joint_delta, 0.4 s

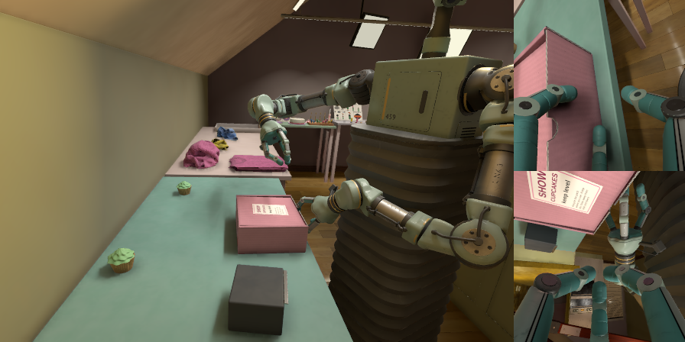R joints 44 68 -48 118 -88 76 44, 383 -203 247, -2 74 -67, -87 32 38, 11, tips 0 -14 147, 12 7 146, -12 7 147. L joints 28 18 -73 111 51 -61 81, 322 -141 44, 12 -73 -67, -95 10 -28, 59, tips 0 38 147, 33 -19 147, -33 -19 146. Torso joints 464. Base. Camera 867 525 480, -44 -84 -30, -89 45 4

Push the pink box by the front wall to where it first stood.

R499500500500500499500501t500499500i500500500m500500500 L530486495459523522483499t500500500i500500500m500500500 B500500500
